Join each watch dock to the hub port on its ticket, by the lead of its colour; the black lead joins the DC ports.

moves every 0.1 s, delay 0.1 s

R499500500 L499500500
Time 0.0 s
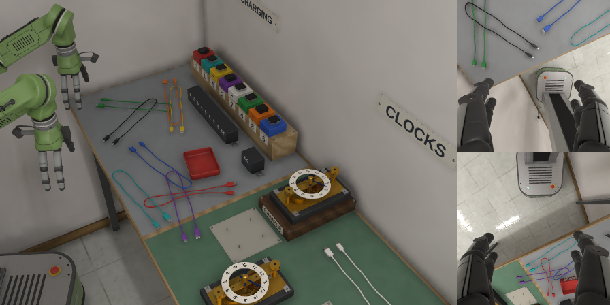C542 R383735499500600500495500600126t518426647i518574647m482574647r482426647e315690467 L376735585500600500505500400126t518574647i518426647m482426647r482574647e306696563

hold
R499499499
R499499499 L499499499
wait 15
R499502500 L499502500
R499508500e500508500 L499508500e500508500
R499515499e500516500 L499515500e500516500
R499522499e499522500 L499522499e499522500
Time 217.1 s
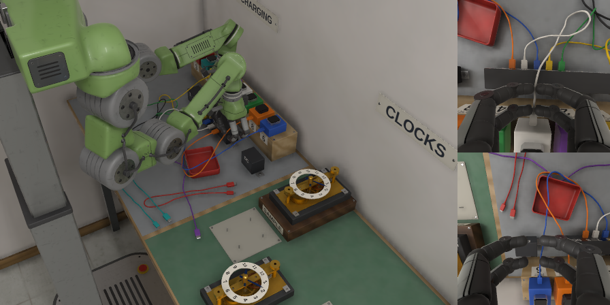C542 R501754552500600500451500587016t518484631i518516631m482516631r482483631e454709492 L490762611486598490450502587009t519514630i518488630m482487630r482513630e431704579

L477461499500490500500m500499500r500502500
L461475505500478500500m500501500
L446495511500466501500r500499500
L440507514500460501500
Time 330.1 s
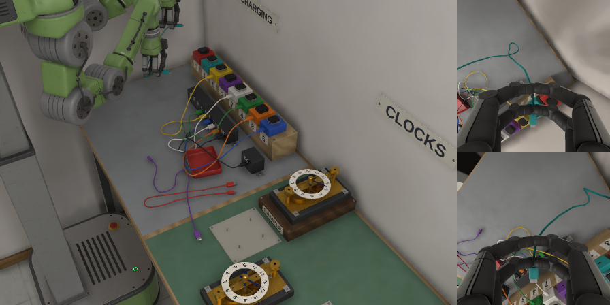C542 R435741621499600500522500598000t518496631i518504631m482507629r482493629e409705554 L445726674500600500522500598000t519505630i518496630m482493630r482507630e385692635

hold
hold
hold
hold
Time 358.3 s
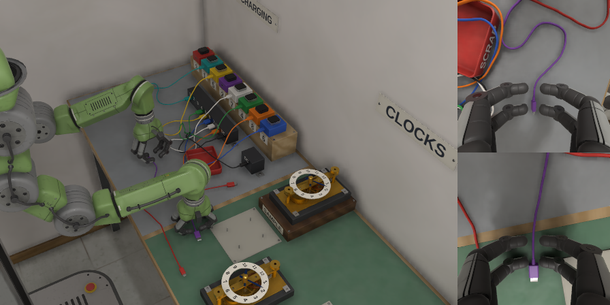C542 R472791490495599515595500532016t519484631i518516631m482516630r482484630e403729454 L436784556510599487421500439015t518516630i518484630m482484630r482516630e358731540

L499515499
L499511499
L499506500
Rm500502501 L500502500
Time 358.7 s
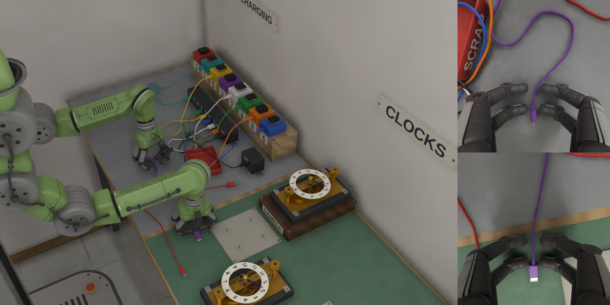C542 R472791490495599515595500532016t519484631i518516631m482515630r482484630e403729454 L436790555509599488421499439015t518516630i518484630m482484630r482516630e358732540

L500501500
hold
Rr500501501
hold
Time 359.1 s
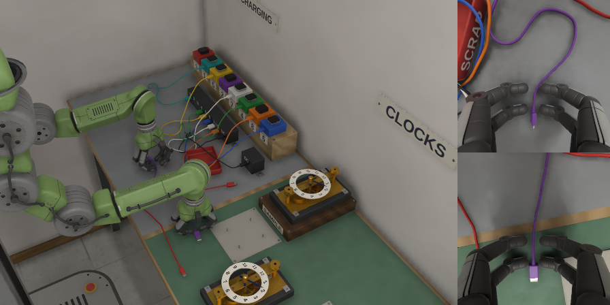C542 R472791490495599515595500532016t519484631i518516631m482516630r482484630e403729454 L437791556509599488421499439015t518516630i518484630m482484630r482516630e358732540

hold
Rr500500501
hold
Le500506500
Rt500504500i500496500m500497501r500504501e501497500 L499499499t500496500i500504500m500504500r500496500e501507500
Rt500505500i500495500m500495500r500505500 Lt500495500i500505500m500505500r500495500
Ri500495500m500495500r500505500
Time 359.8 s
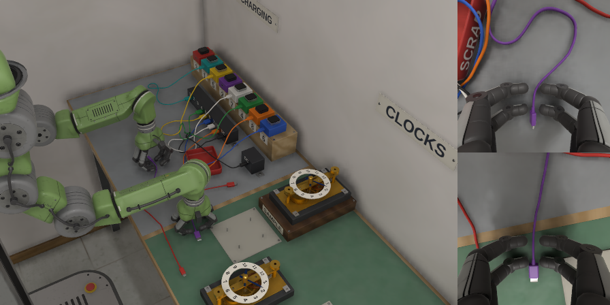C542 R472791490495599515595500532013t519486631i518515631m482515631r482486631e403729454 L436790555509599488421500439012t518514630i518486631m482485630r482515630e358733540

R498501499t500504500i500495500m500495500r500505500 Lt500497500i500505500m500505500r500495500
Rt500503500i500495500m500495500r500505500 Lt500497500i500505500m500505500r500495500
Rt500503500i500495500r500505500 Lt500497500i500505500m500505500r500495500
Rt500504500i500495500m500495500r500505500 Lt500496500i500505500m500505500r500495500
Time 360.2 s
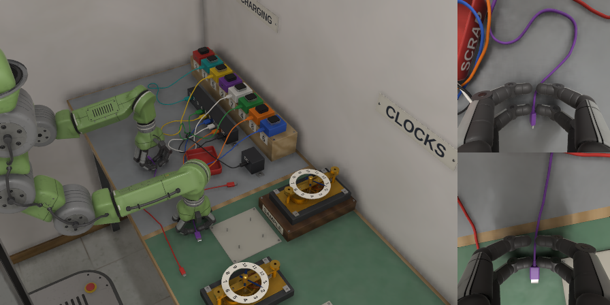C542 R472791490495599515595500532002t519491631i518509631m482509630r482491630e403729453 L436791555509599488421499439002t518510631i518492631m482491631r482510631e358733540

Rt500504500i500495500m500501500r500499500 Lt500496500i500505500m500500499r500501500
R499501500t500504500i500495500m500501500r500499500 Lt500496500i500505500m500499499r500501499
Rt500505500i500494500 Lt500495500i500506500
Rt500505499i500494499 Lt500495499i500506499
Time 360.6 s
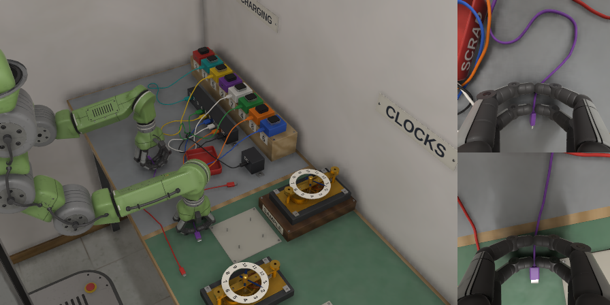C542 R472791490495599515595500532000t519493632i518506632m482509630r482492630e403729454 L436791555509599488421499439000t518507632i518494632m482491631r482510631e358733540

Rt500506499 Lt500494499
Rt500506495i500491493m500494497r500506497 Lt500495496i500509494m500506497r500494497
Rt500514489i500479484m500482489r500518489 Lt500486488i500521483m500518488r500482488
R498499498t500521480i500468470m500472477r500528477 L499497499t500479480i500532469m500528477r500472477
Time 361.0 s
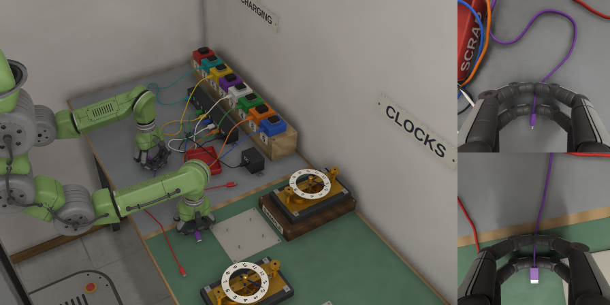C542 R472791490495599515595500532000t519495632i518506633m482509630r482492630e403729453 L436791555509599488421499439000t519506633i518495633m482492630r482508630e358733540

R495491495t499521481i500468470m500472477r500528477 L499488499t500476476i500535462m500531471r500469471
R491480491500499500500t499520483i500469473m500474480r500525480 L498477501501501500500t500478481i500533469m500529476r500472476
R486468489498496499500t499520482i500469472m500474479r500526479 L495466506502506501500t500481484i500530473m500526480r500474480
R482459493495490498500t501521481i500468471m500473478r500526478 L489460513504514503500t500483486i500528477m500523483r500477483
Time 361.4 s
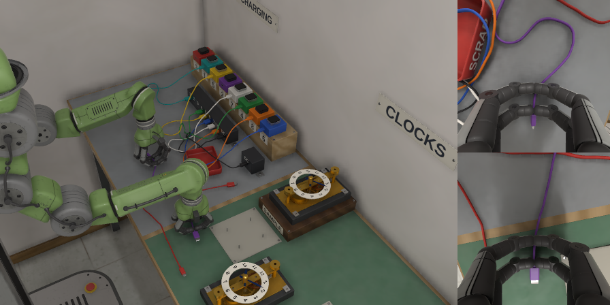C542 R469786488495599514594500533000t518495632i518505632m482508629r482493629e399727452 L436784556508599488420500441000t519504631i518495631m482493629r482507629e358732540

R481452505490480495500t501521481i500468470m500473477r500527477 L481458524508526504500t500485488i500525481m500520486r500480486
R482448516487472493500i500467469m500472477 L475459532511535505500t500487491i500522485m500517489r500483489
R483447524487467491500t499521481m500472476r500528476 L474458536513539505500t499489493i500518488m500513492r500487492
R485448528488465490500i500467468m500471475r500529475 L475456536515540503500t499492494i500515491m500510494r500490494
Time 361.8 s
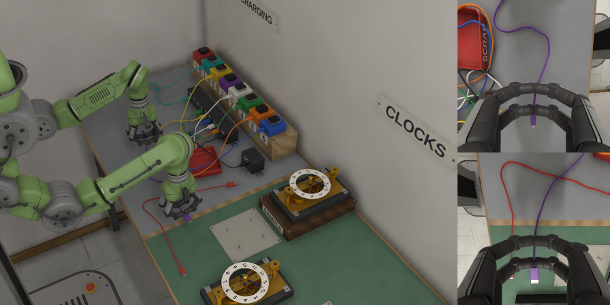C542 R462765490502600499579499561000t519496631i518505632m482507629r482493629e396720453 L428766567501600499403501477000t519505631i518495632m482493630r482507630e358725541

R487449530490464489500t500522480r500529474 L477452533516540501500t500494496i500511494m500506497r500494497
R489450530492463488500i500467467m500470474 L480449531516540499500t500495497i500509495m500504498r500496498
R491451530494463487500t501523479i500466466m500470473r500530473 L483447529516539497500
R493454530496464487500i500466465m500469472r500530472 L486449527514536495500
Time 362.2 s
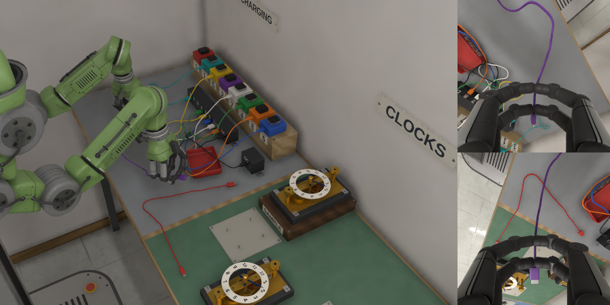C542 R458743503523597492535499594000t519496631i518505632m482507629r482493629e394710456 L419745582509598520407501536000t518506632i518495633m482493630r482508630e350718540

R495459527498468489500t499523478r500531471e499495505 L489454524512532494500e487486497
R496466522500474491500t499524478i500465464m500469471e500500505 L492461520510526494500t500494496i500510494m500505497r500495497e490488498
R498475515501481493500 L494472514507519495500t500493495i500511493m500506496r500494496e495493500
R499484509501488496500e499501500 L496482508504512497500i500512492m500507495r500493495e497496501
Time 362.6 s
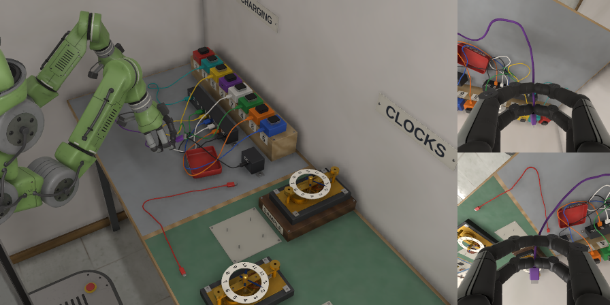C542 R456727514539592503492500600000t518496631i518505632m482507629r482493629e394708458 L416727592528592527431500572000t518506632i518495633m482493630r482508630e346713539

R499492504501494498500e500499501 L498491503502505498500t500492495i500513492m500508495r500492495
Lt500492495r500491495
L499500499500500500500t500491494i500514491m500509494r500491494
L499499499i500515490m500510494r500490494
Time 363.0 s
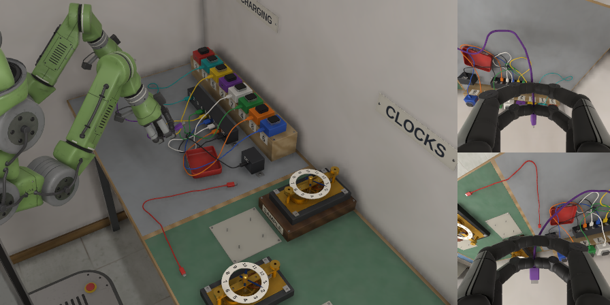C542 R456724516541591507484500599000t518496631i518505632m482507629r482493629e394708458 L415724594533591527436500577000t518506632i518495632m482493630r482508630e346713539

Lt500490493i500516489m500511493r500489493
Lr500488493
Lt500489493i500517488m500512492r500488492
Li500518488m500513492r500487492
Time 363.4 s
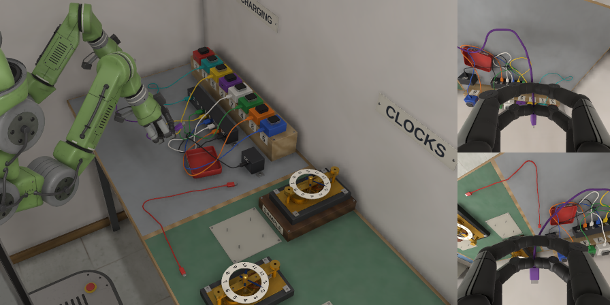C542 R456724516541591507484499599000t518496631i518505632m482507629r482493629e394708458 L415723594533591527437500577000t518505631i518495632m482493630r482508630e346713539

Lt500488492i500519487m500514491r500486491
R499499498 L499500498i500519486m500514490
Lt500488491i500520486m500515490r500485490
Lt500487491i500521485m500516489r500484489
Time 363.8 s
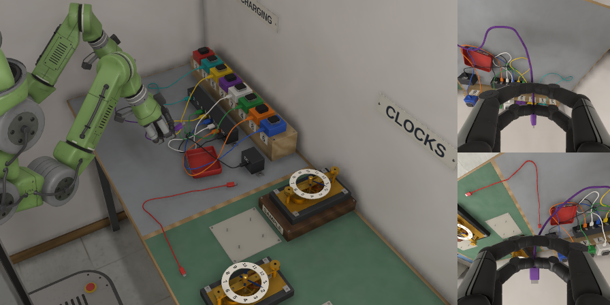C542 R456724516541591507484499599000t518496631i518505632m482507629r482493629e394708458 L415724593533591527436500577000t518505631i518495632m482493630r482508630e346713539

Lt500487490i500521484
Lt501486490i500522484m500517488r500483488
Li500522482m500518487r500482487
Lt500485489i500523482r500481487
